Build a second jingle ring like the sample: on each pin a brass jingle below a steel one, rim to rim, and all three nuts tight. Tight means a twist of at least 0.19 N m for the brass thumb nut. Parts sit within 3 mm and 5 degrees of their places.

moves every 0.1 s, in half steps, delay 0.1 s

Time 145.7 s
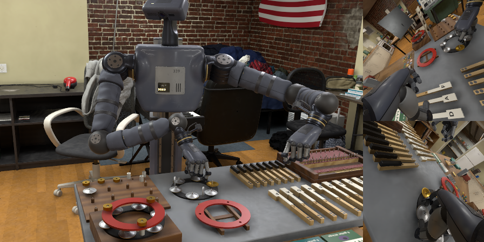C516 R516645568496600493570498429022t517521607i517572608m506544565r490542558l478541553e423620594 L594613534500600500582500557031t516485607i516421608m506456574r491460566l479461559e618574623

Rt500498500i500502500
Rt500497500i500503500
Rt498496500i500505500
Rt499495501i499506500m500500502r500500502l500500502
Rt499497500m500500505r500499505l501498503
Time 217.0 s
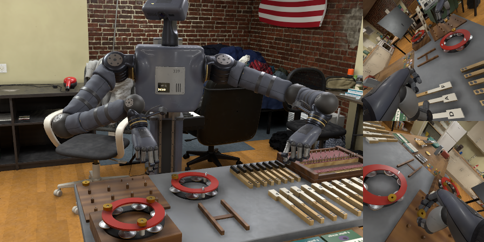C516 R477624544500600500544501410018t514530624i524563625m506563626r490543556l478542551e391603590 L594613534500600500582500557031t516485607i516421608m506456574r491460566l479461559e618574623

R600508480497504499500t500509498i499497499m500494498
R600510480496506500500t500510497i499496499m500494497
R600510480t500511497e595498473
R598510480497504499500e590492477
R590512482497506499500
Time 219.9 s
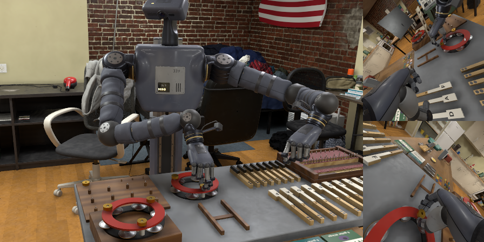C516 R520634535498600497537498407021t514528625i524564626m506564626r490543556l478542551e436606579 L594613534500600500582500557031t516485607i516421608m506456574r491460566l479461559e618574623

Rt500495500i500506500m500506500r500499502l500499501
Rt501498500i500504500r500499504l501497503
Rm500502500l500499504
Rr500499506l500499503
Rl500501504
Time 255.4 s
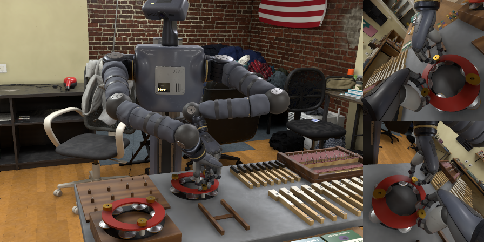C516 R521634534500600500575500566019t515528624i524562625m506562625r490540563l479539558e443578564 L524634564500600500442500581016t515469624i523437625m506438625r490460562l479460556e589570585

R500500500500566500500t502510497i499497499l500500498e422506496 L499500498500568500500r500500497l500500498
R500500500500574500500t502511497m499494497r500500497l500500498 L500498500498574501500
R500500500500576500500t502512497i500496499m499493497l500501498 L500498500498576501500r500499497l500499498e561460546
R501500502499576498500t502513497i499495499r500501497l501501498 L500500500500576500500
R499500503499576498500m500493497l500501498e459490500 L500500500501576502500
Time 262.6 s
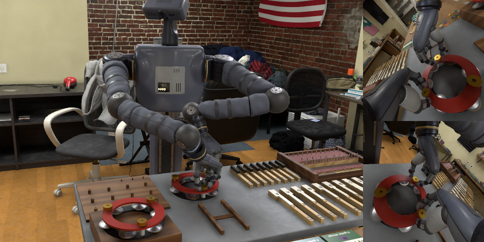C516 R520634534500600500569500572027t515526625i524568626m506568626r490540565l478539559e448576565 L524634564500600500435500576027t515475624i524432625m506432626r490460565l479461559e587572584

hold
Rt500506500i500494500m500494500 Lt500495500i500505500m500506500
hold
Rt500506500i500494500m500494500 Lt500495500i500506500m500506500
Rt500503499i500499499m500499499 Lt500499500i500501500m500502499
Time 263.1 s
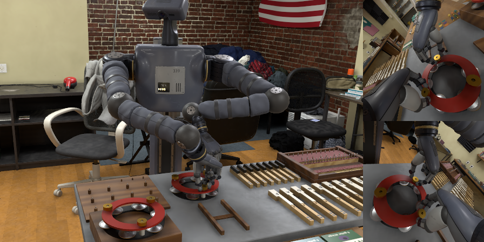C516 R521634534500600500569500572019t515529625i524563626m506563626r490540566l479539560e448576565 L524634564500600500436500576019t515471625i524436626m506437626r490459566l479461560e587572584

Rt501508498i499497499m500497498r500500499l500500499 Lt501495498i499502499m500503498l500500499
Rt501513496i499494498m500495497r500500497l501500497 Lt501490497i499504498m500505497r500500497l501500497
Rt501514495i499493498m500494497 Lt501487496i499506498m500507497
R501498502t501515496i499492498m500493498r500500497l501501497 Lr500500497l501499497
R501498502500510500500t501514496r500500497l501500497e484492494 L500498500500510500500t501487497r500500497l501500497
R501498502500530500500e456500493 L500498500500530500500l500500498
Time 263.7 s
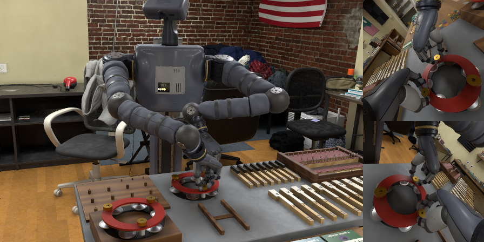C516 R521635534500600500570500571017t515530624i524562625m506562625r490540562l479539556e448576565 L524634564500600500436500577017t515470624i524437625m506438625r490459562l479461556e587572584

R500498500500552500500r500501497l500500498 L500498500500550500500r500500497l500500498
R500500500500568500500 L500498500500566500500t501487496i499506499r500500497l500500498e548460527
R500500500499574498500t502515496r500501497l500501498 L500498500498574501500i499506498l500499498
R500498500499576498500e428490498 L500498500498574501500r500499497l500499498
R500500500500576500500 L500500500500574500500
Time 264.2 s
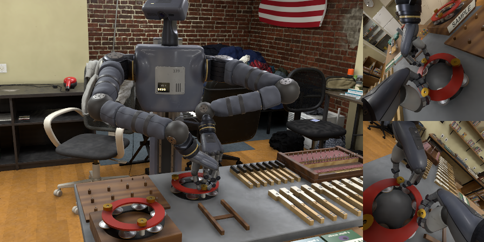C516 R521634534500600500599500516017t514530624i524562625m506562625r490541558l479540553e428576563 L525634564501600500493500600017t515470624i524437625m506438625r490459558l479460552e600562593

R500500500500576500500r500501498l500501499 L500500500501574502500e548460547
R501500502500574500500e472508505 L500498500501574502500r499499499l500499499
R500500500501576497500e483534511 L500498500501574502500
R500498500501566497500 L498498501501562502500
R500498500500536500500 L498498501498534501500
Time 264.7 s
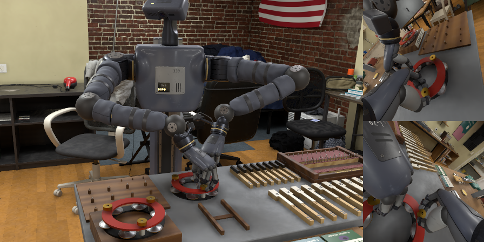C516 R521634534501600500587500451016t514531624i524562625m506562625r490542556l478541551e421578564 L525634564500600500557500582017t516469624i524437625m506438625r490458556l478459551e609551602

R502498499500512500500t504515496r500501499l500501499
hold
hold
hold
R500500500500494500500t502513496i499494498m500495498 L500498500501494502500t500489497i499505499m500505498r500499500
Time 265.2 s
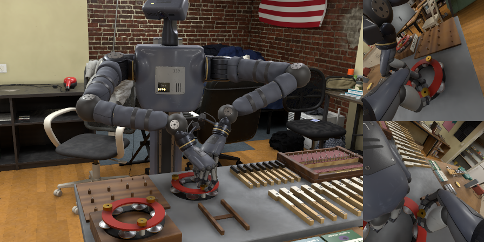C516 R521634534501600500585500447017t515530625i524562625m506562625r490543555l478542550e422578564 L525634564500600500560500580017t516470624i524437625m506438625r490458556l478459551e610551603

R500500500501484502500t501505499i500498499m500498499 L498498501500484500500t500495499i500502500m500502500
R500500500501464502500t500499500i500501500m500501500 L498498501500464500500t500501500i500499500m500499500r500501500
R501500502500442500500t499498500i500502500m500502500 L498500501500444500500t500502500i500498500m500498500r500501500
R499500503500432500500t499497500i500503500m500503500 L500500500500434500500t501502500i500497500m500497500e471532467
R498500501500430500500t499496500i500504500m500504500 L500500500500430500500t501502500i500497500m500497500
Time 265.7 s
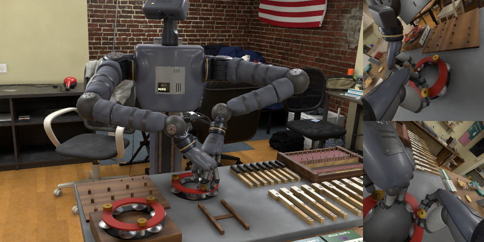C516 R521634534500600500597500477021t516528625i524564625m506564626r490543555l478542550e422577564 L524634564500600500532500595021t515472624i524435625m506436626r490458556l478459551e608556601

R499500498500430500500i500504500m500505500r500499504l500499503 L498500501500430500500
R500500500500430500500m500503500 L498502501502432499500m500498500r500500501l500500501e446536453
R501500502500430500500r500498507l501498506 L500502500501432497500t500501500m500498500r500500503l500501503
R500500500500430500500r500499504l500499503 L501502502501432497500i500499500r500501504e444532459
R500500500500430500500t500501500l501498503 L501500502501432497500r500501507l501501505
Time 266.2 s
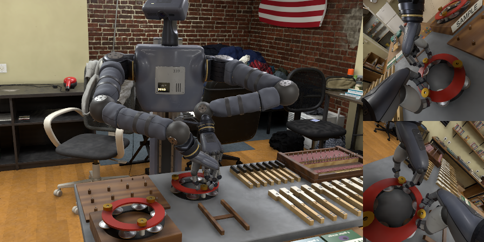C516 R521635534500600500591500542029t515525625i524568625m506568626r490541561l478540555e433579564 L524634564499600500468500595026t516474624i524433625m506432626r490459558l478460553e596565590

R500498500500436500500r500500502l501499503e581474503 L500500500499436498500e447522468
R500498500500460500500 L500502500500460500500r500500504l500500503
Rr500500502 Lr500500502l500500502
Rr500500502l500500501 L499500503t499501500l500500502
Lr500500501
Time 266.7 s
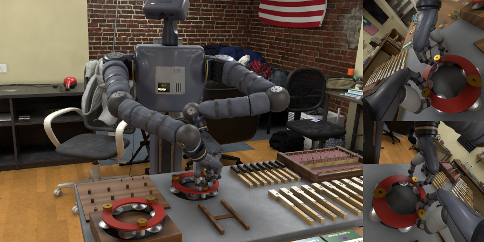C516 R521634534500600500569500572028t515526625i524568625m506568626r490541565l479539559e448575564 L525634564499600500435500576027t516474624i524432625m506432626r490460565l478460558e587570584

hold
Ll501501501
Rt500506500i500495500m500494500 Lt500495500i500504500m500506500
hold
R500500500t500506500i500495500m500494500 Lt500495500i500504500m500506500
Rt500503499i499499500m500499499 Lt500496500i500504500m500501499
Rt501508497i499498499m500497498r500500499l500501499 Lt500497499i500501499m500503498
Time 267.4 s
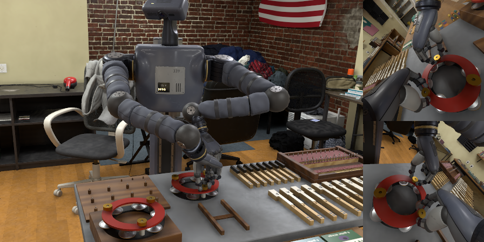C516 R521634534500600500570500572020t515529625i524564626m506564626r490541566l479539559e448575564 L524634564500600500436500577019t515471625i524436625m506436626r490460566l479461560e587570584

Rt501514495i499495498m500495497r500500497l500500498 Lt501492498i499503499m500505498r500500498l500499498
Rt501516495i499494498m500494497l501500497 Lt501491497i499503499m500506498r500500497l500500497
Rr500500497l501501497 Ll501500497
R501500502500510500500t501514496m499494498r500500497l501501497 L500498500500512500500t501491497i500504499r500500497l501500497
R501498502500532500500 L500500500500532500500t501491498r500500497e521478509
R501498502500554500500t500512497i500496499m500495499r499500497l500500498 L500500500500552500500l500500498
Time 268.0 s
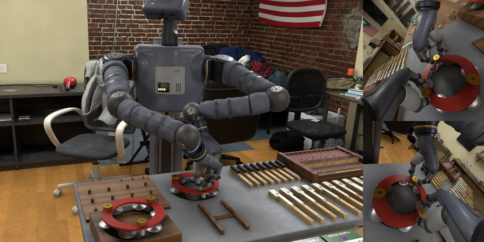C516 R521635534500600500572500570017t515530624i523562625m506563625r491541562l479540555e447576564 L524634564500600500438500579017t515470624i524437625m507437625r490460563l479461556e587570584

R500500500499568498500t501510497i500497499l500500498e418500491 L499498498500566500500t500491498r500500497l500500498
R500500500499574498500i500498499m500496498r500501497l500500498 L500498500500572500500
R500500500500576500500l500501498 L500500500500574500500r500499497l500499498e555462542
R500500500500576500500r500501498 L500500500500572500500
R500498500499572498500 L500498500499568503500t500489497i499503499m500506498l500499498
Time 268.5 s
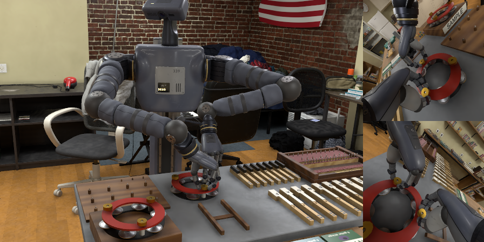C516 R521635534499600500599501515017t515530624i524562625m506563625r490541558l479540552e428575562 L524635564501600500494500600017t516470624i524438625m507438625r490460559l479460553e600561592

R500500500501570497500t501512497i499496499m500494498r499501499l500501499e477496501 L500498500499566503500t500490497r500499499l500499499e540466538
R502500499502570499500t502513497i499495499m500493498e482528510 L500498500500568500500l500499499
R501498497500566500500r500501499e496536510 L498498501500564500500t500489497r499499499
R501498497499542498500t502514496 L500498500501538502500t500488497i499505499m499507498r499499499
Rm499493497 L500498500t499489497i499504499m499506498
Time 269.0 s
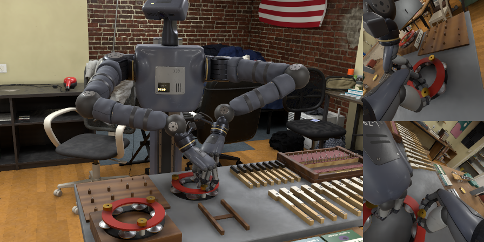C516 R521634534500600500588500452017t515531624i524562625m507563625r490542556l478542551e422576563 L525634564501600500554500584017t516470624i524437625m507438625r490458557l478459551e609551601

Lt499491498i499503499r500499499
hold
hold
Rt502513496m500494498 Lm500505498
R499500498501496502500t501506498i500498499m500497499 L498500501500496500500t500496499i500502500m500502499
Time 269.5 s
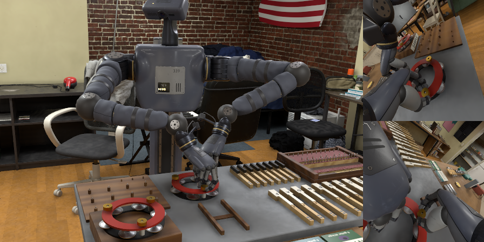C516 R521635534501600500585499447017t515531624i524562625m506563625r490543556l478542551e422577564 L525634564500600500559500581017t515470624i523437625m506438626r490457556l478459551e609550602

R502500499501486502500t500499500i500501500m500501500 L500500500500486500500t500501500i500499500m500499500
R502500499501462502500t500498500i500502500m500502500 L500500500500464500500t500502500i500498500m500498500
R500500500500442500500t500498500i500503500m500503500 L500500500500444500500t500503500i500497500m500497500
R500500500499432498500t500497500i500504500m500504500 L500500500500434500500t500504500i500496500m500496500e471532467
R500500500500430500500i500502500 L499500498500432500500i500497500r500500501
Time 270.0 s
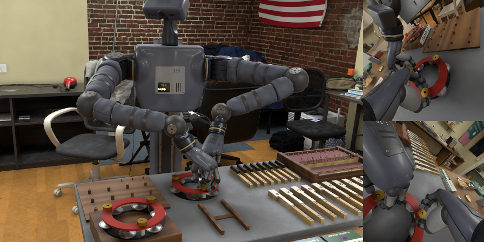C516 R521634534500600500599500483024t515527624i524565625m506566625r490543556l478542551e423576563 L525634564500600500524500597024t515473624i523434625m506434626r490457556l478459551e606557598

R500500500500430500500i500502500r500498502l500499501 L497500499499432498500i500499500m500497500r500501502l501502503
R500500500500430500500r500498506l501498505 L500502500499432498500r500502506l500502505
R500500500500430500500i500501501r500500505l500499504 L500500500500432500500r500501504l500501504e447530457
R500500500500430500500i500501501r500500503l500499503 L501500502502432499500i500499500m501500499l500500502
R500500500500430500500r500500502l500500502 L500500500501432497500r500500502l501500502
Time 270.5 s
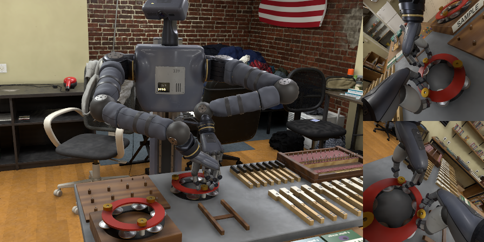C516 R521635534500600500591500541027t515525624i524568625m506568625r490541561l478540555e433578563 L524634564499600500467500594028t515475624i523433625m506431626r490459561l478460555e596564589

R500498500500434500500r500500502 L498502501501438497500e449532472
R500500500500458500500r500500502l500500502 L498500501499462498500r500500502
R500500500r500500502 L501500502r500500502l500500502
Rr500500502l500500502 Lr500500502
Rr500500502 L500500500502500499500r500500502l500500502
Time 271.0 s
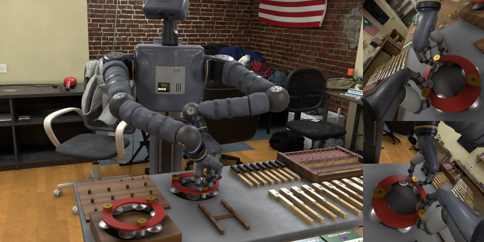C516 R521635534501600500569499573028t515525624i524568626m506568625r490541564l478540558e449576565 L525634564500600499435500576028t515475624i523431625m507432625r490459564l479461558e586570584

Rl501500501
Rr500499501 Lr500501501
Rt500505500i500495500m500496500l501499501 Lt500495500i500503500m500503500r500501501
Ri500494500 Li500504500m500504500
Rt500505500i500494500m500495500 Lt500495500i500504500m500504500
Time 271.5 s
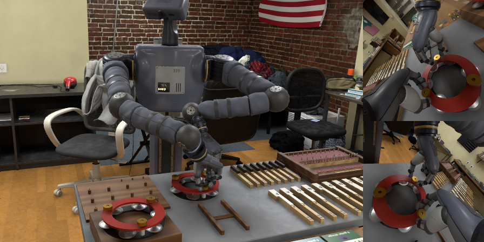C516 R521635534500600500569500572021t515528625i524564626m506565625r490540566l479539559e449576565 L525634564500600500435500576023t515472625i523434625m507434625r490460566l478461559e586570584

Rt500500499i500496500m500495500 Lt500500499i500504500m500504500
Rt500504499i499497499m500499500 Lt500501499i500504500m500504500
Rt501510497i499496498m500498498r500500498l500501498 Lt500497499i500499500m499500500
Rt501515496i499494497m500496497r500500497l500500497 Lt501491498i500501499m500501499r500500499l501500499
Rm500495498r500500497 Lt501485497i499504499m500503498r500500497l501500497
R501498502500504500500i499493498r500500497l501500497 L500500500500504500500t501485496i499506498m500505497
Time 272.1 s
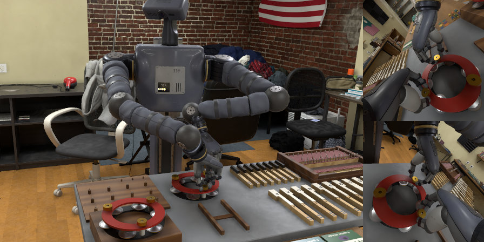C516 R521635534500600500569500572017t515530624i524562625m506563624r490540564l479539558e449576565 L524634564500600500435500576020t515471624i524436625m506437625r490460566l479461559e586570584

R501498502500522500500r500500497 L500500500498522501500m500506498r500500497l501500497
R501498502500542500500r500500497l501501498 L502500499500542500500r500500497l500500498
R500498500500560500500t502513496r500500497l500500498e423508491 L500498500500560500500l500500498e544466527
R500500500500572500500 L499498498500572500500r500500497l500500498
R500500500500578500500t503513496r500501497l500500498 L499500498500576500500l500499498e561460542
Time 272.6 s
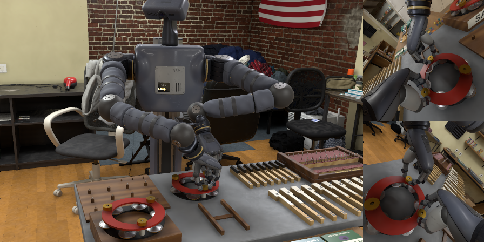C516 R521635534499600500590501543016t514531624i524561625m507563625r491540559l479540554e434578563 L524634564500600500466500594017t515469624i523437625m507437625r490460561l479461555e595564589

R501500502499578498500 L500500500499576503500r500499497l500499498
R501498502499576498500 L500498500499574503500e551464550
R501500502502574499500t504513497m499494498r499501499l500501499e468500502 L500500500500572500500l500499498
R501500502502576499500e483532511 L500500500500574500500m499505498r500499499
R500498500500574500500 L498498501501572502500
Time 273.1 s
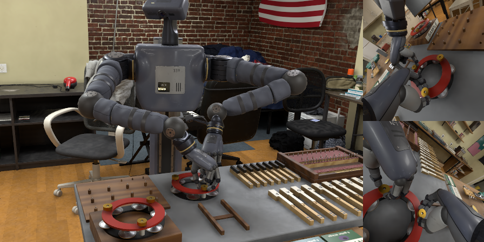C516 R521635534500600500598500480016t514531624i524561625m506563625r490541557l479540552e423576563 L525635564501600500529500596017t515470624i523437625m507437625r490459558l478459552e606556598

R502498499500550500500r500502499l500501499 L498498501501546502500
Lr499499499
R500498500500504500500
hold
hold
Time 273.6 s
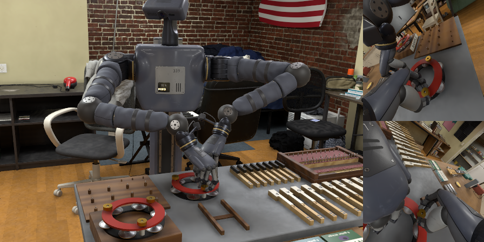C516 R521635534500600500584500446016t514531624i524561625m506562625r490543556l478542551e422581565 L525634564500600500560500580017t515470624i523437625m506438625r490458556l478459551e609550602

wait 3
R498498501
hold
hold
R498498501500494500500t503510497i498494498m500496498 L499498498500496500500t500489497i500504499m500504499r500499499
R498498501500484500500t501504499i499498499m500498499 L499500498500486500500t500496499i500502500m500501500
R500498500500464500500t500499500i500501500m500501500 L498500501500464500500t500501500i500499500m500499500r500501500
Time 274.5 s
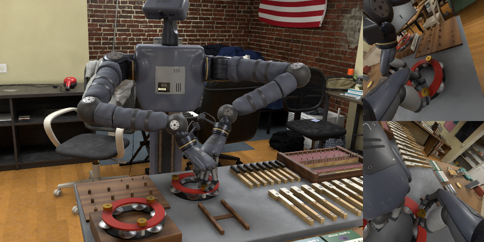C516 R521634534500600500587500451017t515531624i524562625m505563625r490543556l478542551e422580565 L525634564500600500556500583018t515470624i524437625m506437625r490457556l478459551e609551602

R501498502500442500500t499498500i501501500m500502500 L500500500500442500500t500502500i500498500m500498500r500501500e483532479
R501498502500432500500t499497500i500503500m500503500 L500500500500434500500t501502500i500497500m500497500
R497500499500430500500t499496500i500504500m500504500 L500500500499432498500i500497500
R499500498500428500500m500502500 L500500500499430498500t500502500i500499500r500500501e455534454
R500500500500428500500t500498500i500503500m500501500r500498502l500499502 L500502500499430498500i500499500m500498500r500501504l501502503
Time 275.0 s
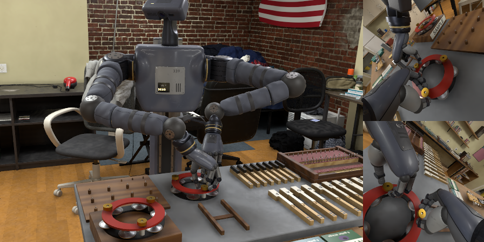C516 R521634534500600500600500503025t515526624i524566625m505567625r490543556l478542551e425579564 L524634564500600500505500600024t515472624i524434625m506434625r490458556l478459551e604559596

R501500502500430500500r500499504l500499503 L500502500499432498500i500499500l500502505e445534456
R500500500500430500500m501501500r500497505l501498506 L501500502500432500500t500501500r500501507
R500500500500430500500r500499506l500500504 L501500502502432499500l500500502e447530466
R501500502500434500500r500500504l500500502e584474504 L501502502501436497500r500500504l501500502
R500498500500458500500r500501503l500500502 L500500500501460497500i500499500r500500502
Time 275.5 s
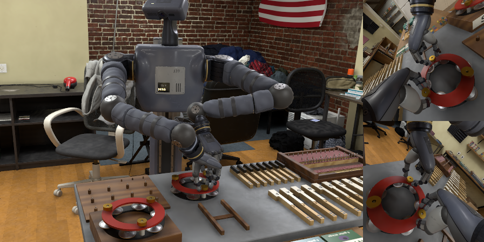C516 R521634534500600500577499564028t515525624i524568625m506568625r490540562l478540556e442579564 L525634564499600500444500583026t515474624i524433625m506432625r490460564l478461556e591568586

Rr500500502 Lr500500502l500500502
Rr500500502 L498500501l500500502
Rl500500501
Rt500504500i500496500m500496500r500500501l501499502 Lt500497500i500503500m501504500
Rt500505500i500495500 Lt500496500
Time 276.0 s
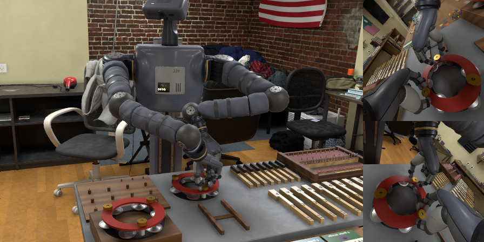C516 R521634534500600500568500573026t515526624i524568625m506568625r490541566l478539559e449576565 L524634564500600500435500576026t515474624i524432625m506433625r490460566l478461559e586571584

Ri500495500m500495500 Li500503500m500505500
Rt500499500i499495500m500495500 Lt500497500i500503500m500505500
Rt501503500i499499500m500499500 Lt500501500i500503500
Rt501508498i499498499m500499499r500500498l500501498 Li500504500m500499500
Rt501512497i499497498m500498498r500500497l501500497 Lt500497499i499500500m500502499
Rm500497498l501500497 Lt501491498i499502499m500505498r500500497l501500499
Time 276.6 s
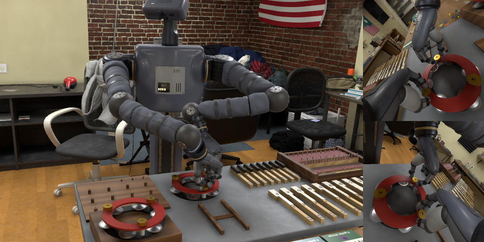C516 R521634534500600500569500573019t515529624i523563625m506564625r490541565l479539559e449576565 L525634564500600500435500576020t515472624i524436625m506437626r490460566l478461559e586571584

R501500502500504500500i500495499m500495499r500500497l501500497 L500500500500504500500t501490498i499503499l501500497
R501500502500522500500r500500497 L500500500500522500500i500504499r500500497
R501500502500544500500l500500498e438506491 L500500500498542501500r500500497l501500497
R500500500500562500500r500500497l500500498 L500500500498560501500t500491498r500500497
R500500500500572500500 L500498500500572500500r500500497l500500498
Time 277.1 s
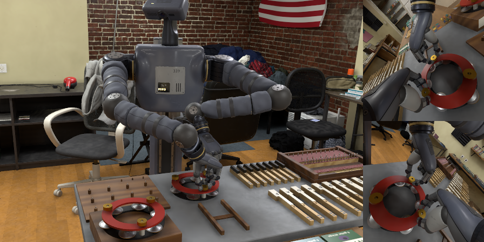C516 R521634534500600500580500560018t514530624i524562625m507563625r490540561l479539555e442577564 L525635564500600500448500586017t516470624i524436625m507439625r490460563l479461556e590568585

R500500500499578498500t502512497m499495498r500501497l500501498 L500500500500576500500r500500497l500500498e556460541
R500500500499578498500 L500500500501574502500
R498500501500576500500i499495499r499501498e452472494 L498498501501572502500t500490497i499504499m499505498r500499497l500499498
R501500502500572500500t502514496i498493498m500494497r499501498l500501499e465486500 L498500501500570500500
R501500502502574499500e480528510 L500500500500572500500t500492498
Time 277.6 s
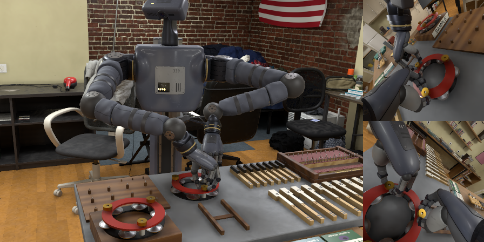C516 R521634534499600500600501494017t514530624i524563625m506563625r490541557l479540552e424575563 L525635564500600500514500599017t516470624i524436625m506438625r490460558l479460553e604559597

R500500500502576499500r500501499l500501499 L500500500501572502500t499492498r500499499l500499499
R499500498499554498500t503514496r500501499 L500498500499550503500t499490497i499505498
Lt499488497m500506498r499499499l500499499
Lt499492498i500504499m500504498r499499499
hold
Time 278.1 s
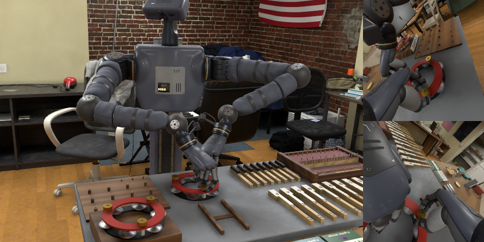C516 R521634534501600500584499446017t514531624i524562625m506563625r490543556l478541551e422579564 L525635564500600499560500580017t516469624i523436625m506439625r490459557l478459551e610551603

Lr500498499
R500498500
Rt502508498i499496499m500496499 Lt499495499i499502499m500503499r500499500
Rt500501500i500499500m500499500 Lt500499500i500501500m500501500r500501500
Rt500499500i500501500m500501500 Lt500501500i500499500m500499500
Rt500498500i500502500m500503500 Lt500502500i500497500m500497500
Rt500497500i500504500m500504500 Lt500503500i500496500m500496500
Rt500495500i500506500m500505500r500499501l500499501 Lm500497500
Rr500497503l501498503 Li500499500m500497500r500501502l500501501
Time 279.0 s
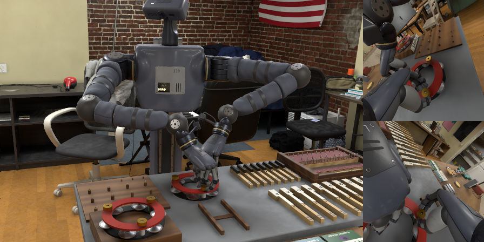C516 R521634534500600500584500446024t514527624i524566626m506567625r490543556l478541551e422579564 L525634564500600500559501580024t516473624i524433625m506435625r490458556l478458551e610551603

Rt501498500r500498506l501498505 Lt500501500r500503503l501503503
Rm500501500 Lm501498500r500501506l501502505
Rr500500503 Lr500501504
R500496500r500500502l500500502 Lt499501500r500500503
R498484501r500500502 L500500500500494500500r500500502l500499503e493498494
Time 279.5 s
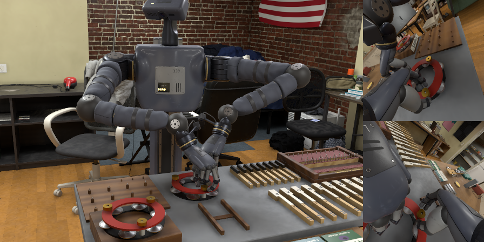C516 R521634534500600500584500446031t515524624i524570626m506570625r490540562l479539556e422579564 L525634564500600500559501580026t516474624i524432625m506432625r490460561l479461556e610551603

R498472501500498500500r500500502l500500502 L498500501502478499500r500500502l500500504
R497464503501490502500r500500502l500500502 L498500501502450499500r500500502
R493468505501482502500r500500502 L500502500500428500500r500500502
R490478506500474500500r500500502 L500500500498422501500r500500502e461544460
R488492507500468500500 L497500499499420498500
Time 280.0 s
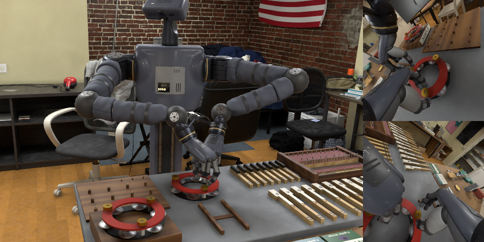C516 R520627535500600500589500455031t515524624i524570626m506570625r490540565l478539559e420575563 L525635564499600500522500598027t515474624i524432625m507432625r490460565l478461560e605559597

R486498508500464500500 L497500499499420498500r500500501e437536444
R486498508502462499500 L498500501499432498500
R487498510502462499500 L501500502500464500500
R489498511500464500500
R489498511500464500500 L502500499499498498500
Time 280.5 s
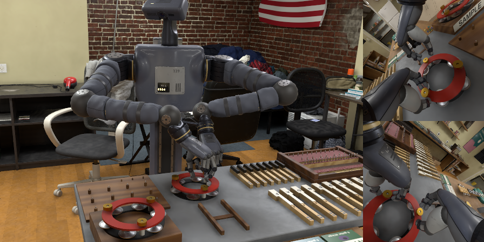C516 R517626537500600500599500484031t515524624i524570626m506570625r490540566l478539559e417574563 L524634564499600500469500595027t515474624i524432625m507432625r490460566l479461560e595565589

R487500510500462500500
R486500508500464500500 L498500501502500499500
R487498510500464500500
R489498509500464500500
R489498509500462500500
